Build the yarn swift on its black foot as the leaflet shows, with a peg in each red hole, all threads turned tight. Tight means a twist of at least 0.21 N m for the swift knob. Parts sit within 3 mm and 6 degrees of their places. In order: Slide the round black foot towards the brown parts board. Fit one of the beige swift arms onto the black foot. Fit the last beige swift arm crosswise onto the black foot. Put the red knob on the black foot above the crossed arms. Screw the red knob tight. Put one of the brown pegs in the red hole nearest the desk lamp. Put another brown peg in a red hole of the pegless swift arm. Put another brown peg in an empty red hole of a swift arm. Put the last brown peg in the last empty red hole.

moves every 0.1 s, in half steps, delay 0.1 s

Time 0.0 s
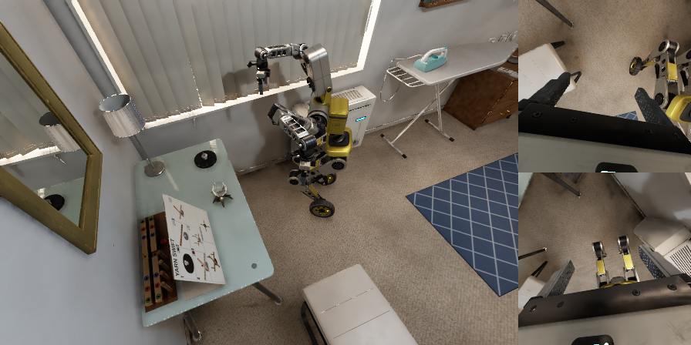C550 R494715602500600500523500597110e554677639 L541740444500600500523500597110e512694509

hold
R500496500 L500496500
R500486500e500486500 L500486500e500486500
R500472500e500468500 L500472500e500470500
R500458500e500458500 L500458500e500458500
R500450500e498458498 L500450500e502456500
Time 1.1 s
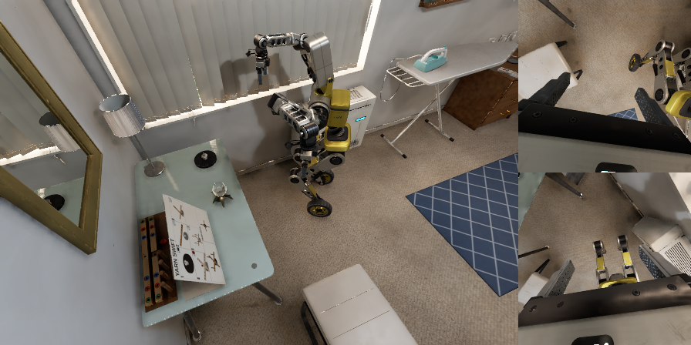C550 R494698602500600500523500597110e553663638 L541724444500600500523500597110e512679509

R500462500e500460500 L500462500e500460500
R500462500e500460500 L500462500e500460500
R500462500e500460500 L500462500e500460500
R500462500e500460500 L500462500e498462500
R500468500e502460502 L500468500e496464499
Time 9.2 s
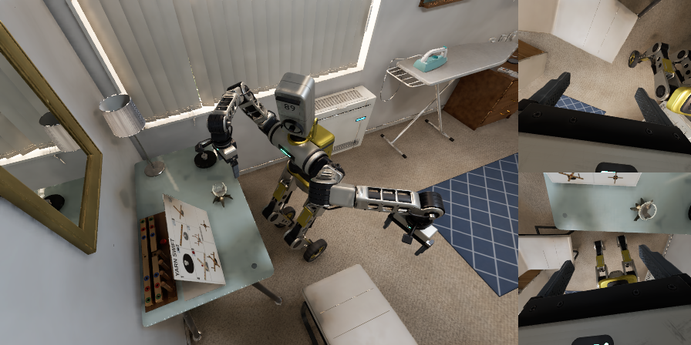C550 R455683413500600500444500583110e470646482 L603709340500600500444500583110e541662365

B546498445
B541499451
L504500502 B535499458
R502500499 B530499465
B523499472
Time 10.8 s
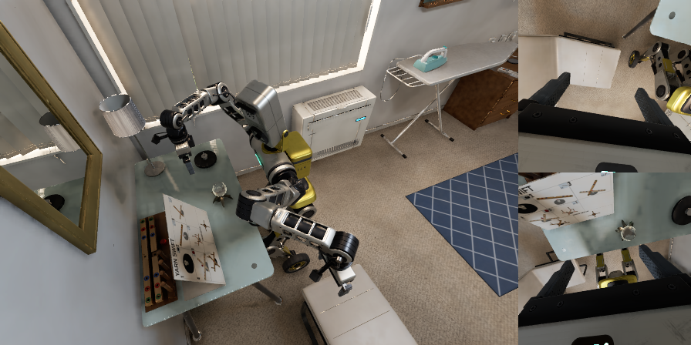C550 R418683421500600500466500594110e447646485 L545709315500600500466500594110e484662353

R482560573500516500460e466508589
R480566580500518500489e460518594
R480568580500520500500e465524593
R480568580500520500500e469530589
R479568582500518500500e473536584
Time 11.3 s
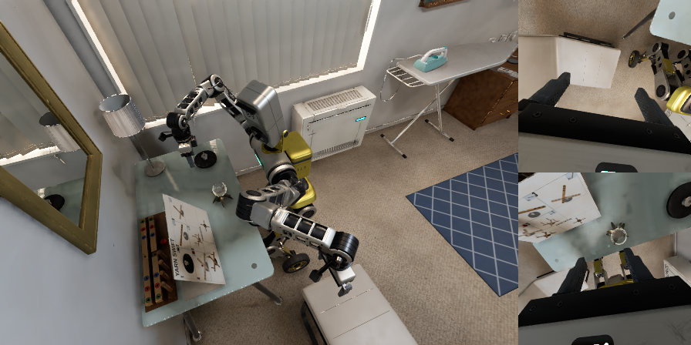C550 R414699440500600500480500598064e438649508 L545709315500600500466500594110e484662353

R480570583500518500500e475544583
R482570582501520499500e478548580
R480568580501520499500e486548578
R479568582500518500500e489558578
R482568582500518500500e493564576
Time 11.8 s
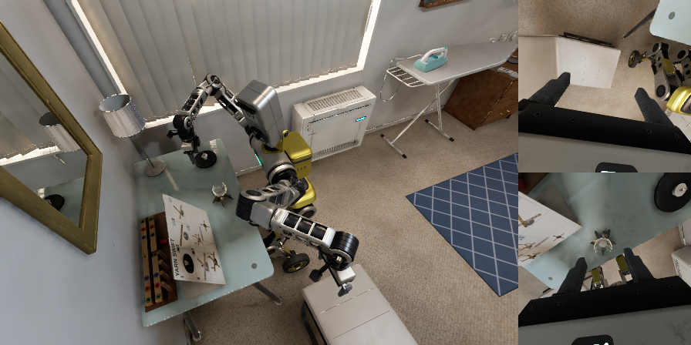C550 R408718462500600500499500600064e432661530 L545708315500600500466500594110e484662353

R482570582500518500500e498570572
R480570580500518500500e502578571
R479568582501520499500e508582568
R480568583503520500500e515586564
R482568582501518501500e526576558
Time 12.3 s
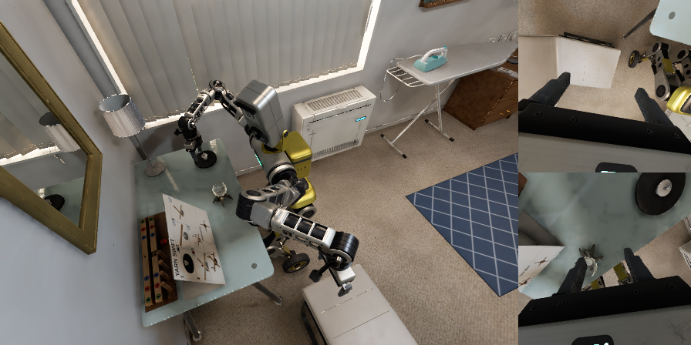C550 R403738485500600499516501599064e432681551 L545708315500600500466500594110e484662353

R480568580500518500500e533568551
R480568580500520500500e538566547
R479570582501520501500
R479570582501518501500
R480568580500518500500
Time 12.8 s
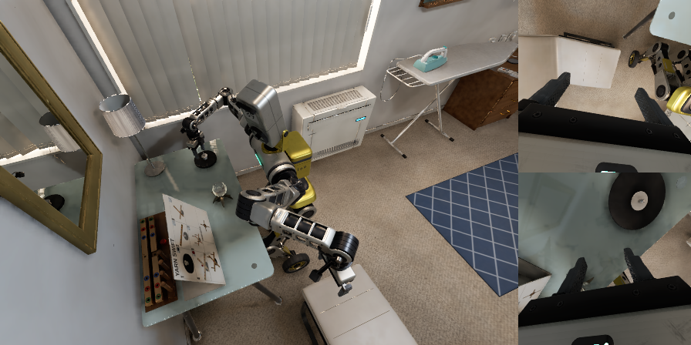C550 R397757507500600500534500594064e441700565 L545708315500600500466500594110e484662353

R482568582500520500500
R480568580501518501500
R482560570501516501500
R486548558500514500500
R492526532500508500500
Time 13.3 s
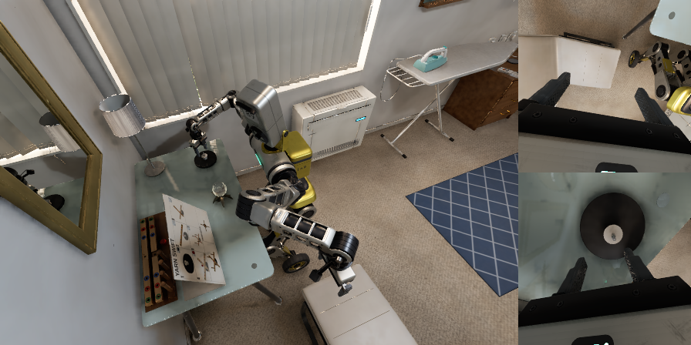C550 R392775529500600500549500587064e450709570 L545709315500600500466500594110e484662353

R497508511
hold
hold
R500522503
R500542506
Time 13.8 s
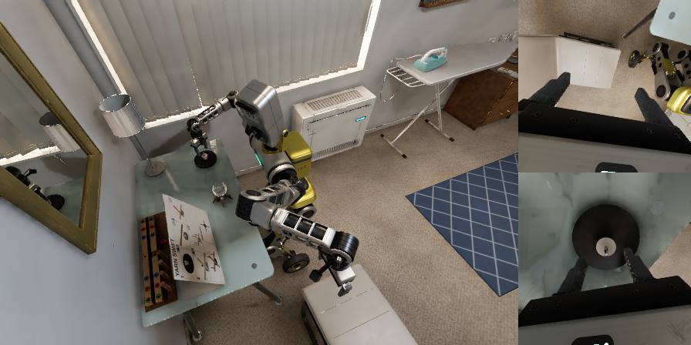C550 R391779533500600500552501585064e451710571 L545709315500600500466500594110e484662353

R500550506
R500548503
R500540500
R501530499
R500516500
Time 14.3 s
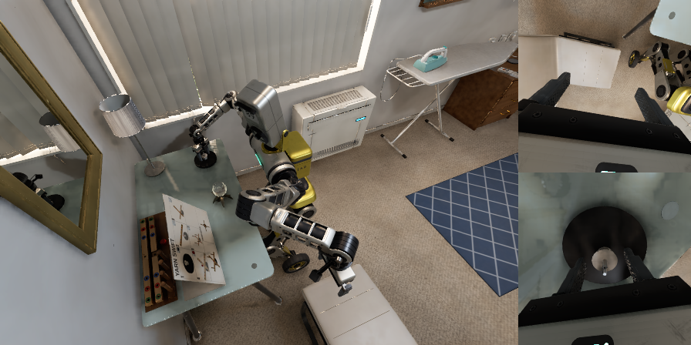C550 R391791534500600500552500585064e449709569 L545709315500600500466500594110e484662353

hold
hold
hold
R500500500500500500460
R500500500500500500460
R500500500500500500460
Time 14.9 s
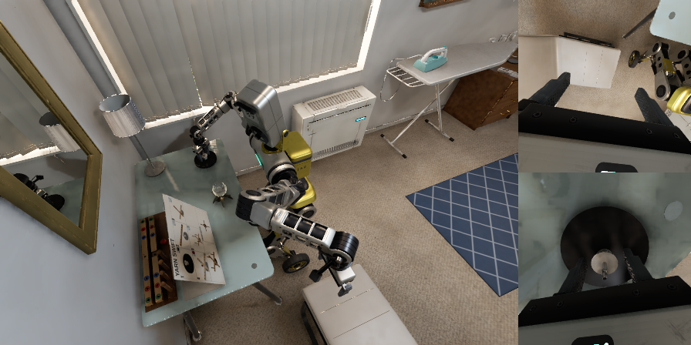C550 R391793534500600500552500585061e448709569 L545709315500600500466500594110e484662353

R500500500500500500490
R494498491500500500490e493504496
R486498477500500500490e480500488
R472496457e461496477 Le500502500
R458496434
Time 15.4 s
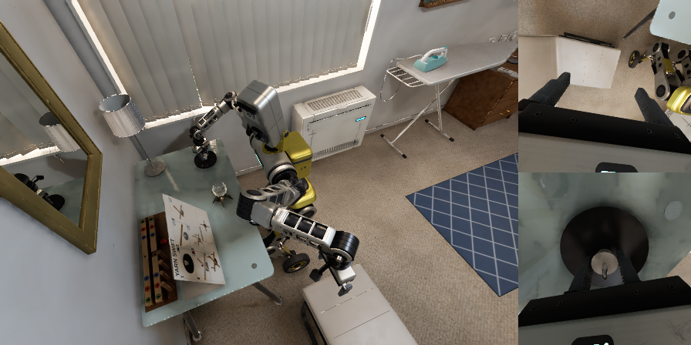C550 R391793533501600500553499585040e447710569 L545708315500600500466500594110e484663353

R454496427 L500502497
R454496427 L501502499
R453496429 L499500499
R453496429
R453496429
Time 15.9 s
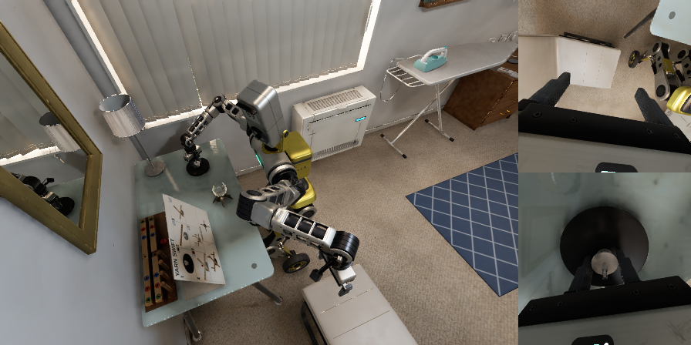C550 R381793518501600500553499585040e432708558 L545708315500600500465500594110e485663353

R454496427
R454496427
R453496426
R453496426
R454496424
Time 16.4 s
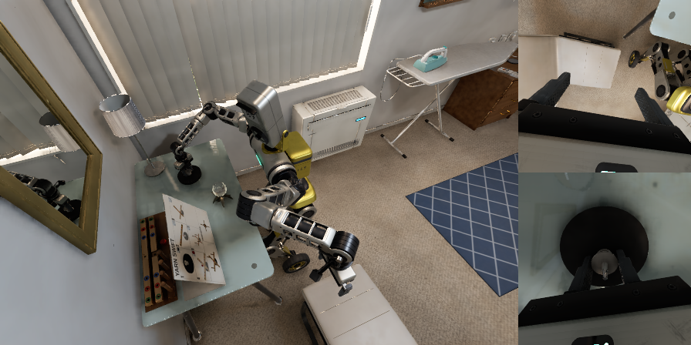C550 R369793500501600501553499585040e420708544 L545708315500600500466500594110e485663353

R456496429
R457496430
R461496437
R467498446
R478498460
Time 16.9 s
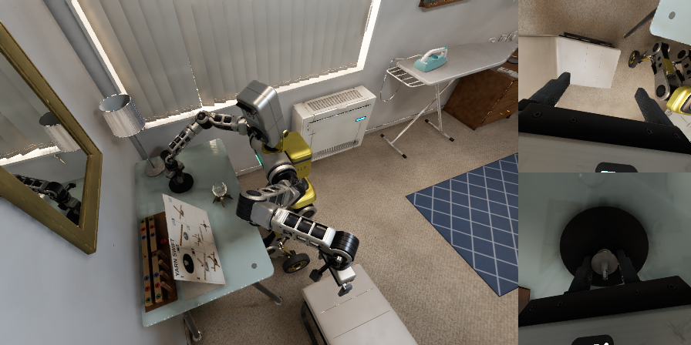C550 R359793485501600501553499585040e412711527 L545708315500600500466500594110e485663353

R488500476
hold
hold
hold
R493500487497500503524
hold
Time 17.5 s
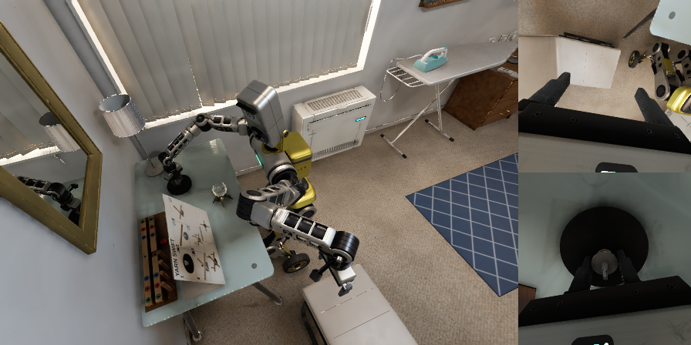C550 R358793483501600501553499585040e410712523 L545708315500600500466500594110e485663353

R496500490
hold
R500484503
R500462500e501474504 Le499500499
R507438499
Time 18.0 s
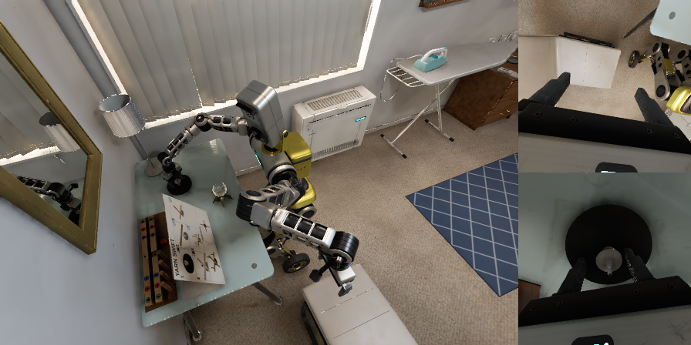C550 R357792481500600500553500585064e410711523 L545708315500600500465500594110e485663353

R520418500
R538410502
R557412504
R568418504
R569418502
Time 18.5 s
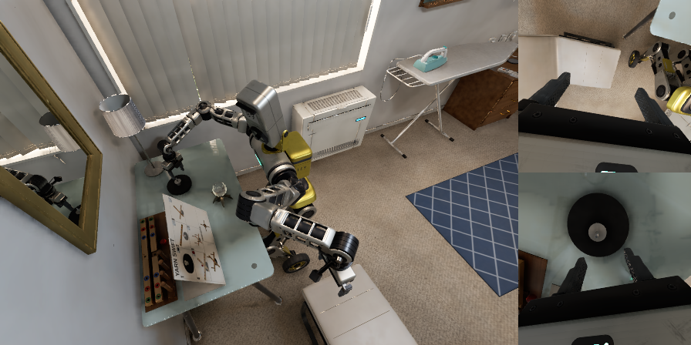C550 R367768481499600500553501585064e414699532 L545708315500600500466500594110e484663353

R564424502
R555436502e522470526
R538458502
R517482500
hold
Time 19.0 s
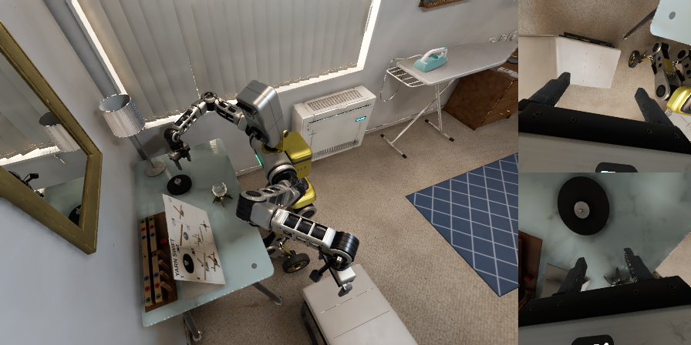C550 R381752482499600500553501585064e421691542 L545708315500600500466500594110e484663353

hold
hold
B500500499
B500500494
B499500486
B499500479
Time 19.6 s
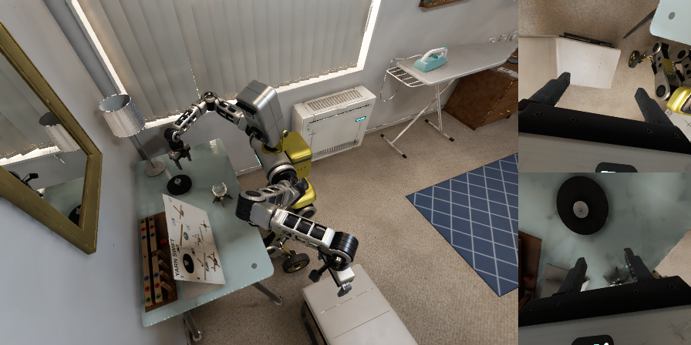C550 R381752483500600500553500585064e422691542 L544708314500600500466500594110e484663353

R500500503 L499500501 B499500472
B500500466
B499500459
B499500453
R502500501 L500500500 B499500448
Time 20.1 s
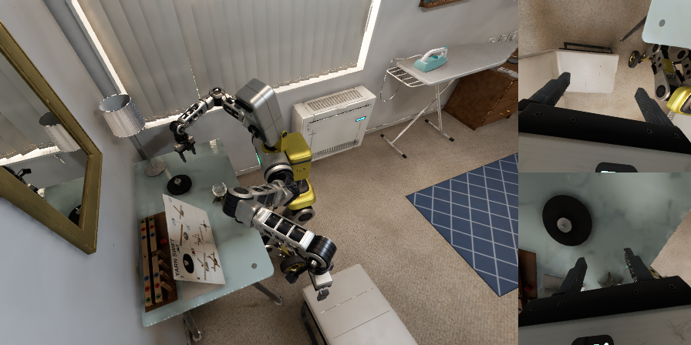C550 R385752498500600500563500578064e433691552 L528709312500600500477500597110e472663357

B499500442
L497500501 B498500437
B498500433
B499500429
B499500425
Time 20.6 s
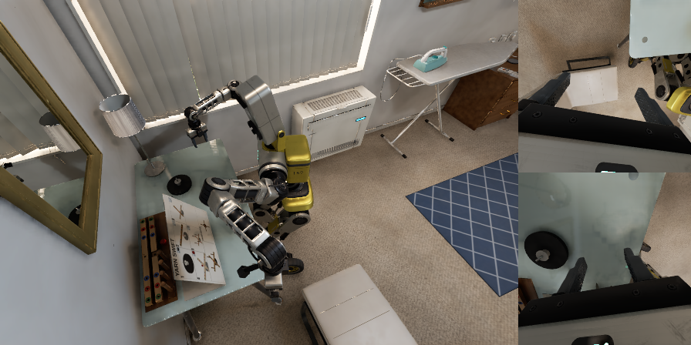C550 R399752526500600500579500562064e458691568 L496709313500600500500500600110e452663370

B498500422
R502500501 L500500500 B498500420
B498500418
B498501417
B498501417
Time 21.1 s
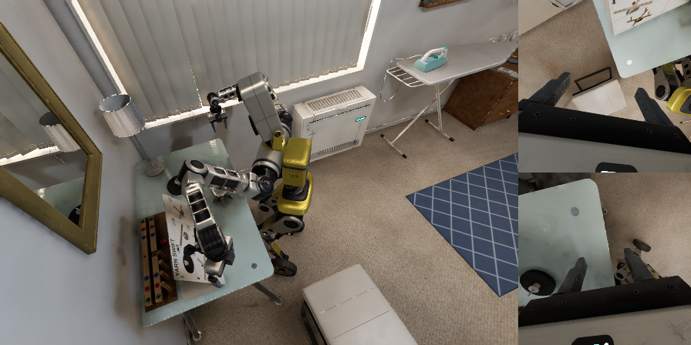C550 R423752554500600500592500539064e495691580 L459709323500600500526500596110e430663392

B498500417
B498500418
R500500502 B498500419
B499500421
B499500423
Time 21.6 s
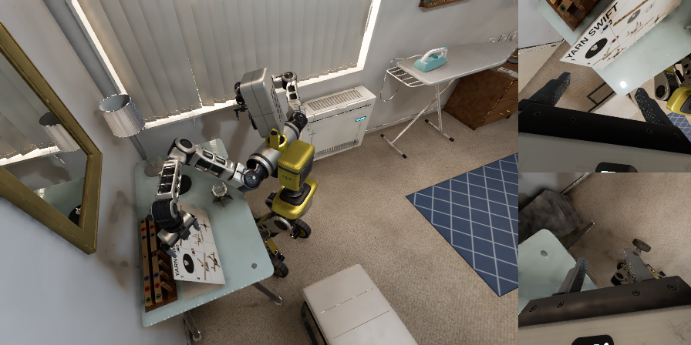C550 R464752579500600500600500505064e536691580 L418709350500600500558500582110e416663421

B498500427
B498500430
B499500434
B499500439
L500500500 B499500445
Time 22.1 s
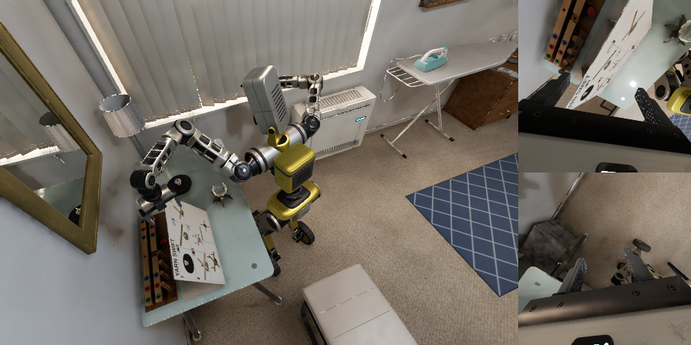C550 R500752588499600500597501477064e570691569 L394709380500600500578500563110e411663449

B499500450
R499500498 L501500497 B499500456
B499500462
B499500468
R498500501 B499500475
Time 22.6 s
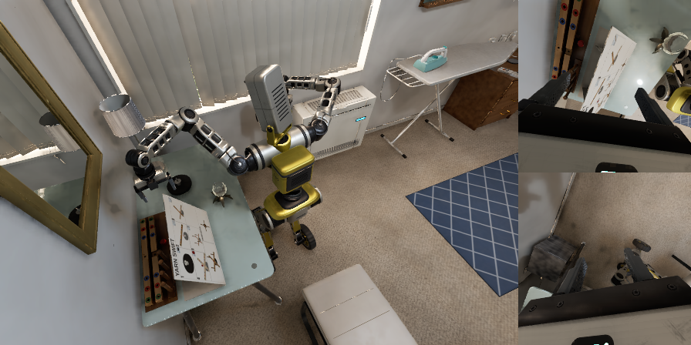C550 R525752588500600500592500460064e590691557 L383709403500600500588500547110e412663468

R498500501 B499500482
R497500500 L500500497 B500500490
hold
hold
hold
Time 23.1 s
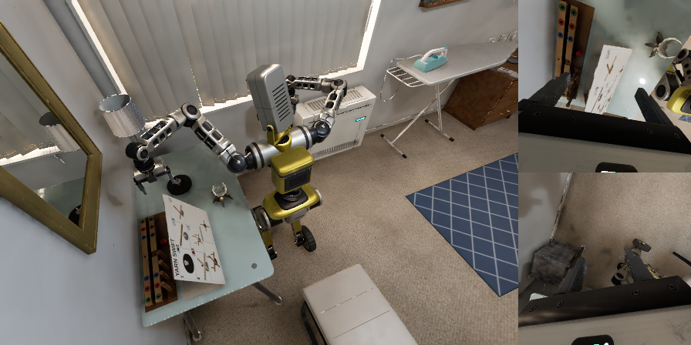C550 R533752588500600500589500455064e596691552 L380708410500600500591500542110e413663474

hold
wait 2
L502500499
L503500495497500497500
L507500489495502494500
L510502484492504491500
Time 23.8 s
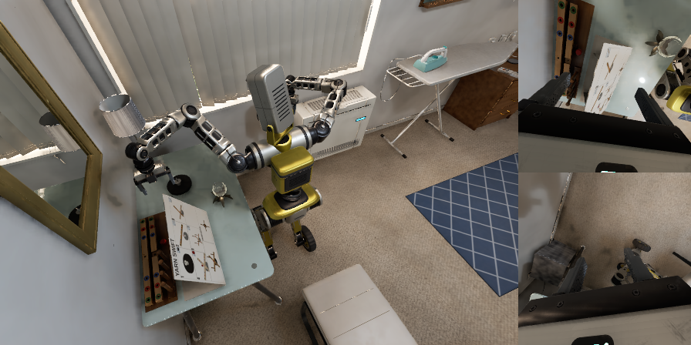C550 R533752588500600500589500455064e596691552 L380708409502600499591499542110e413663473

L515500477490504488500e483518498
L518498472489504486500e477524498
L522498467486504483500e476526496
L526494463484504480500e476526493
L531490459483504476500e474530493
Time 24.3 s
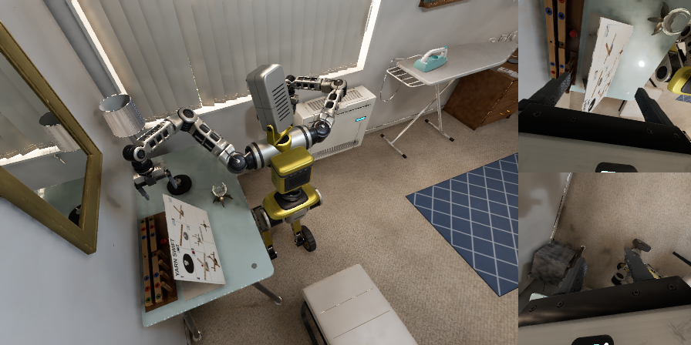C550 R533752588500600500589500455064e596691552 L385708402515598488592491539110e408668473

L535484458482506471500e471534490
L540478454481506467500e469538487
L544470453481504464500e468542483
L546460455481502461500e468546480
L549452459480500457500e468550477
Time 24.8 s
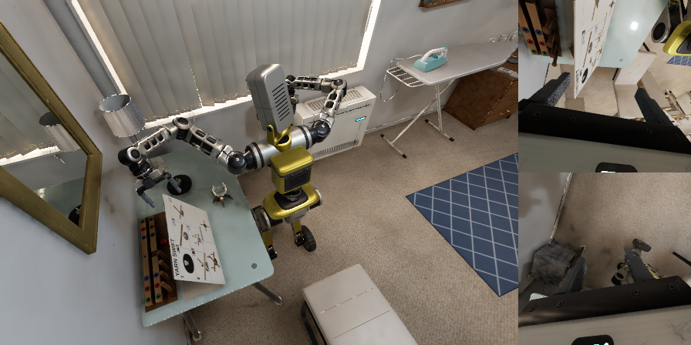C550 R533752588500600500589500455064e596691552 L396702390542586471588471538110e400677470

L553440464479498452500e467550470
L553430470482494450500e469554466
L552418481482490447500e471554462
L549408493483484444500e473556455
L543398509484480443500e477554449
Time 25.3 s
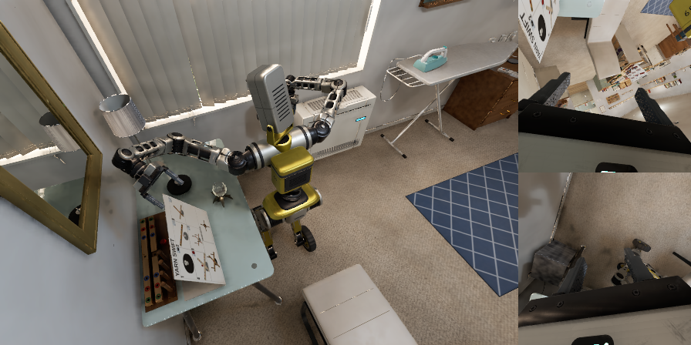C550 R533752588500600500589500455064e596691552 L410683382577552462564442550110e392691461

L536392525487474443500e480552441
L527388542487466443500e485548437
L514386561487458446500e490540431
L499390581487450449500e495536424
L483400599485442453500e500532418
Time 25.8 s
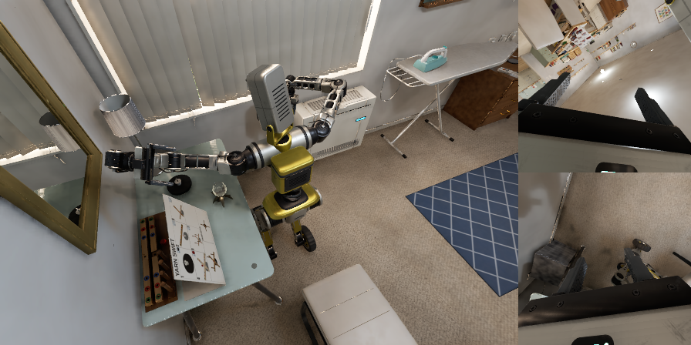C550 R533752588500600500589500455064e596691552 L417653393599501487510429569110e387704445

L465414614484436459500e504524417
L448432626482430468500e512512417
L430454632478424477500e514500416
L412478632473420486500e522488417
L395504625465418495500e529474419
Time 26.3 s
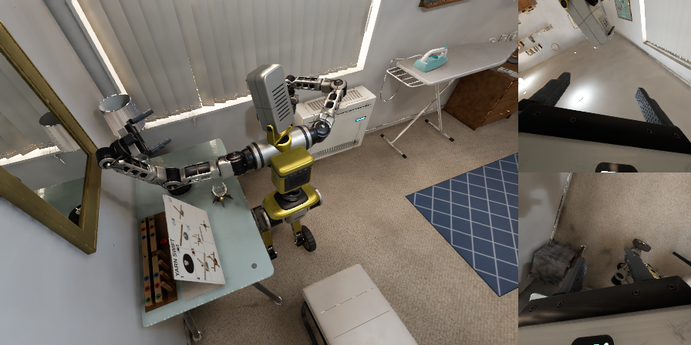C550 R533752588500600500589500455064e596691552 L404634426582475551445447564110e389709423

L383530609458418506500e535462422
L375552587452420514500e536450434
L370572560442424521500
L372584527433428529500
L380584490424434534500
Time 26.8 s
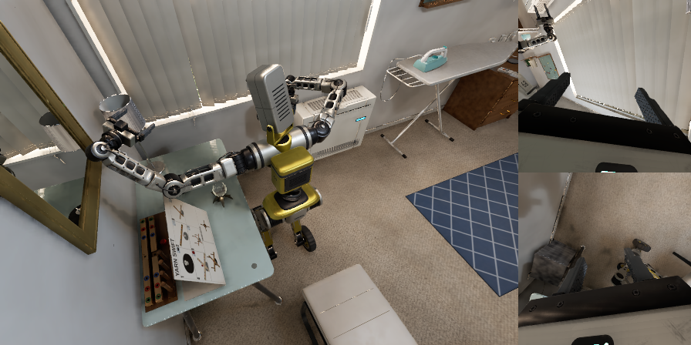C550 R533752588500600500589500455064e596691552 L371647450525517595414459530110e398697404

L394578453413442535500
L410566421403450533500
L428548391392454529500
L450530363379452519500
L475512350377448505500
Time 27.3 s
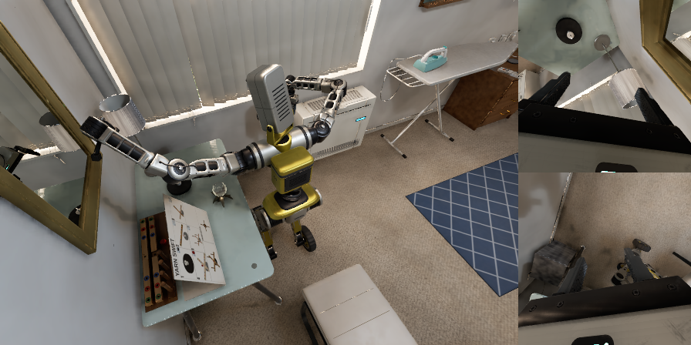C550 R533752588500600500589500455064e596691552 L347664435474580554415455526110e411672401

L496506356390446495500
L507508373407444491500
L514514385420444488500e508480516
L521514393429448489500e506488511
L526512399431450492500e504494507
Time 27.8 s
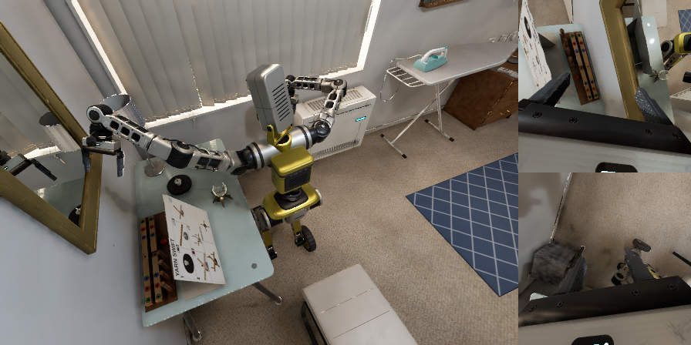C550 R533752588500600500589500455064e596691552 L346667395482582445402484508110e417659409

L529510409434450495500e499496508
L533506421436450501500e497496513
L536508434438450510500e494496518
L538508445441450520500e489496527
L540508457444452530500e485496533
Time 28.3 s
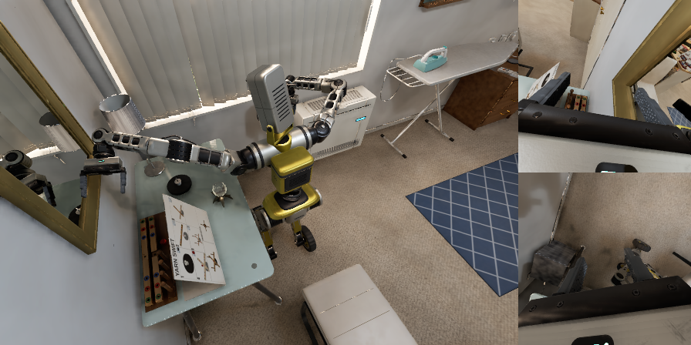C550 R533752588500600500589500455064e596691552 L355669373518535408407476472110e417657412

L541506469448456538500e482498535
L542500476451462541500e484500537
L542496481453468544500e484500537
L541492487450472546500e484502537
L542486491448474548500e482504538
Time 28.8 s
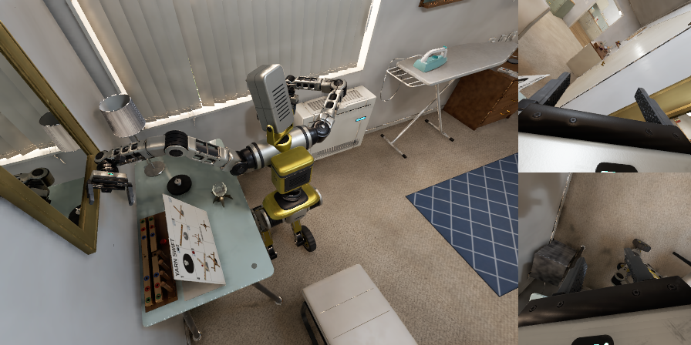C550 R533752588500600500589500455064e596691552 L367669365547503412438430465110e412657422

L542482494446476547500e482508535
L542476497443480547500e484508534
L542472501442484545500e484508534
L542468507440486544500e487510534
L540466511439488542500e485512533
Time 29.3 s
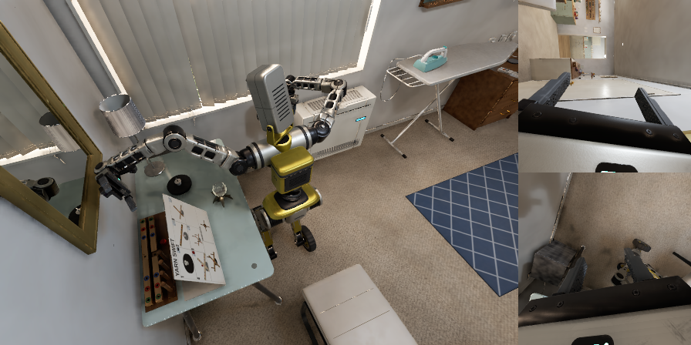C550 R533752588500600500589500455064e596691552 L379663364566484427481402504110e408658432

L537464514438492541500e485512533
L535462518436494539500e486512530
L535462520436496539500e487514529
L533462525437498536500e489514527
L530462527437500534500e489514527
